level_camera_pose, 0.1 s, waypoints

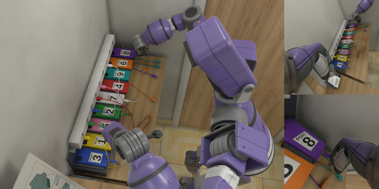R 3 1164 1102, 7 100 -6, 17 4 98, 0, tips 17 38 107, 19 52 109, 7 45 63, -10 43 56. L -70 815 379, 0 100 0, 58 0 -82, 5, tips 17 -32 106, 18 -62 108, 6 -43 74, -10 -41 66. Base. Camera 2078, 0 82 58, 100 0 0
R501791525507600494517504598000t500500500i500500500m500500500r500500500 L482704345500600500558500418005t500500500i500500500m500500500r500500500 B500500500

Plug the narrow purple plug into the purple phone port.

R501790525507600495517504598000t502506496i502493495 L482704345501600500559499419006t500500501m500500499
